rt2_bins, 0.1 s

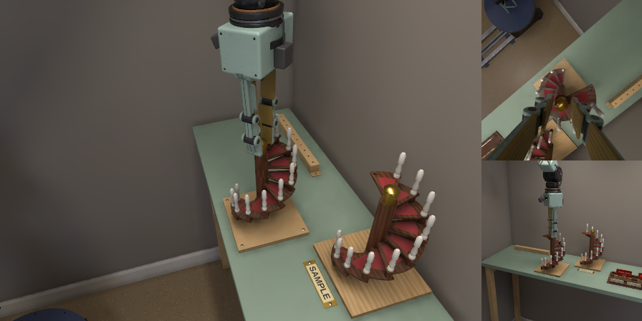R 864 -75 249, 0 0 -100, 75 66 0, 38. Base. Camera 696 -617 652, 17 76 -63, 96 -27 -7

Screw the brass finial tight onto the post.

0 128 128 128 128 128 127 223 128 128 128
